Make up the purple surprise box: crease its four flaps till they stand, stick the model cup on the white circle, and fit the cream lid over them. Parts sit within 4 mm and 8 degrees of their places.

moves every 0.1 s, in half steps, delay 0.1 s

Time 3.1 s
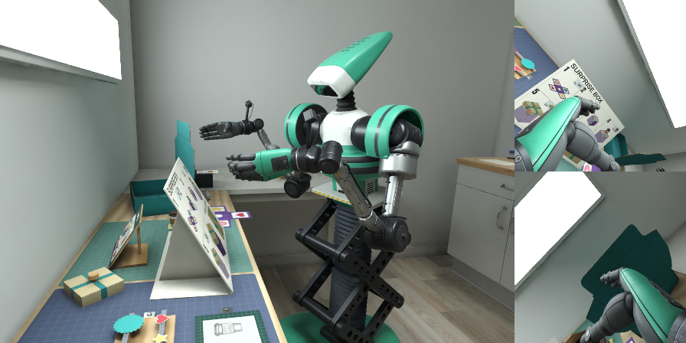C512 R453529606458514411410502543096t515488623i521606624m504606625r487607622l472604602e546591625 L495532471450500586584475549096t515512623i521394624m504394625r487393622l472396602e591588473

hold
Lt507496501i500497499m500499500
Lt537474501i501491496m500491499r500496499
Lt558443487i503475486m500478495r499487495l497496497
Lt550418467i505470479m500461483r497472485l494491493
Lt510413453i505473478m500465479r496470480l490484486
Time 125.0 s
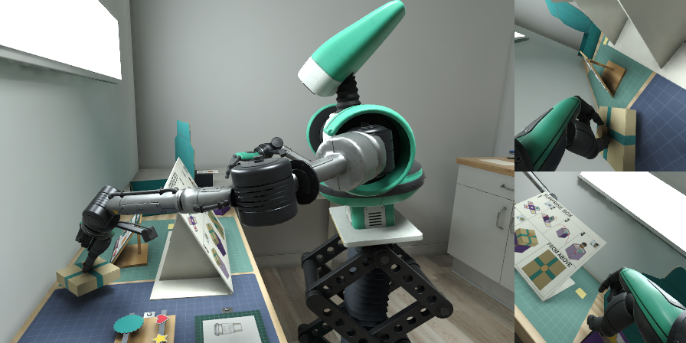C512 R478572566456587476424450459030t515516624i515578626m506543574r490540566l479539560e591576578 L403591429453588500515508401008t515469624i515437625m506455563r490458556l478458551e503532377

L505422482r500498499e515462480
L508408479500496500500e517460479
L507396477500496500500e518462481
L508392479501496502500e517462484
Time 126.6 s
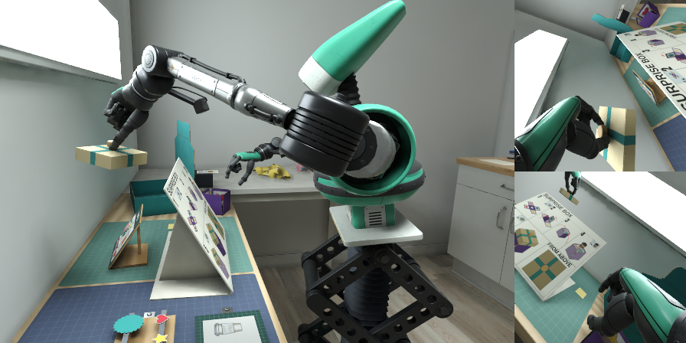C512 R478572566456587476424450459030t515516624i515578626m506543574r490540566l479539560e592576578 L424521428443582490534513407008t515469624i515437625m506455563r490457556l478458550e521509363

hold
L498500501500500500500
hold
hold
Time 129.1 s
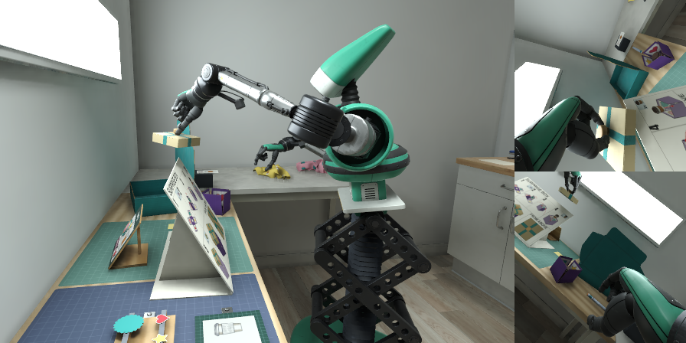C512 R505572638454586480420450467030t515516624i515578626m506543574r490540566l479539560e619576639 L441520506443582495526513404008t515469624i515437625m506455563r490457556l478458550e530509431

hold
hold
hold
hold
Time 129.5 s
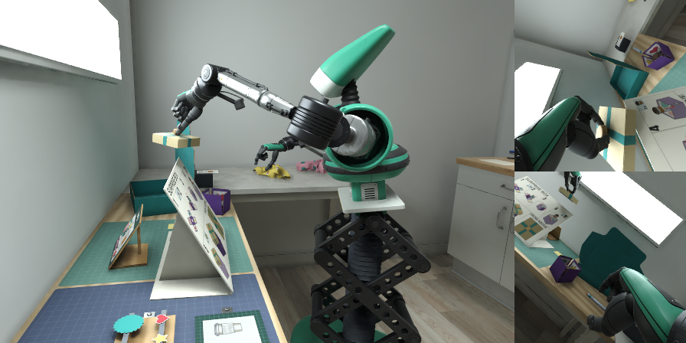C512 R505571638454587481420450466030t515516624i515578626m506543574r490540566l479539560e619576639 L440520505443582496526513404008t515469624i515437625m506455563r490457556l478458550e530509431

hold
hold
L520506528498498497500
L541512560495494496500
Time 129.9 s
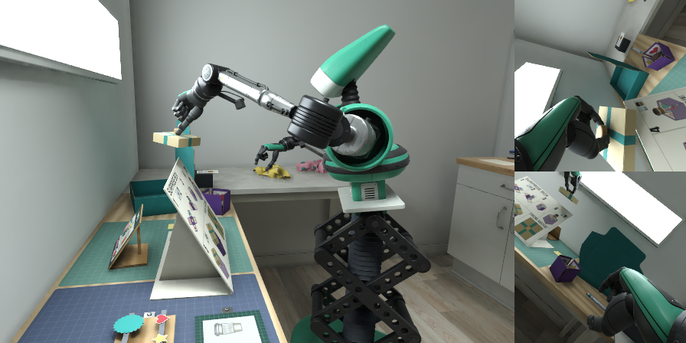C512 R505572638454587481420450466030t515516624i515578626m506543574r490540566l479539560e620576639 L441520506443582495526513404008t515469624i515437625m506455563r490457556l478458550e530509431

L554516584493492495500
L558520591492490493500
L561522592492490493500e467466539
L561522592492492493500e465460547
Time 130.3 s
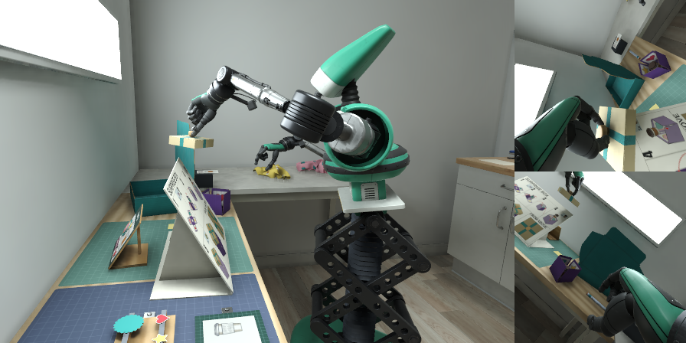C512 R505572638454587481420450466030t515516624i515578626m506543574r490540566l479539560e620576639 L451524521447584489532507405008t515469624i515437625m506455563r490457556l478458550e525505436

L557526592492492493500e458462560
L551534595491492492500e453464572
L540546595492490491500
L530554593493490492500
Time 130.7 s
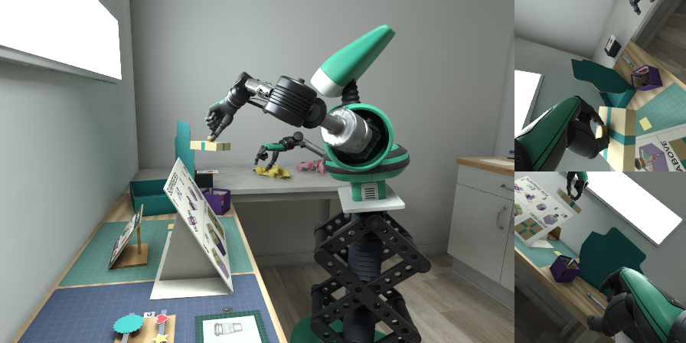C512 R505572638454587481420450466030t515516624i515578626m506543574r490540566l479539560e619576639 L463530540453586480538499407008t515469624i515437625m506455563r490457556l478458550e517497448

L519564590492492493500
L513568589493492495500e460492600
L506570588494492494500
L501568587494494494500
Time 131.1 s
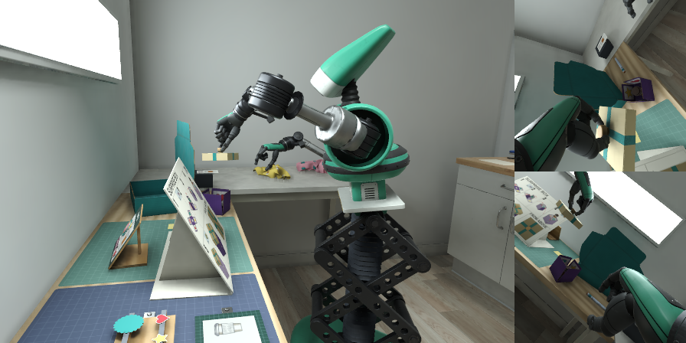C512 R505572638454587481420450466030t515516624i515578626m506543574r490540566l479539560e620576639 L467543559459587471544491411008t515469624i515437625m506455563r490457556l478458550e507494468

L493566582495494496500
L486562577496496497500
L478554567496498497500e491524581
L476546559499498498500
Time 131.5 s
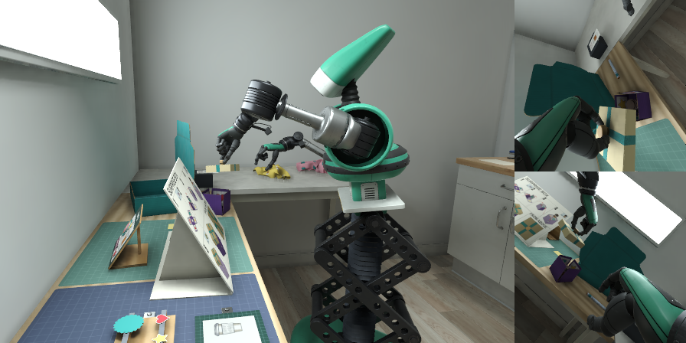C512 R505572638454587481420450466030t515516624i515578626m506543574r490540566l479539560e620576639 L466557577465587465548485413008t515469624i515437625m506455563r490457556l478458550e501499489

L477538549500498500500
L480530539
L488518520500500500500
hold
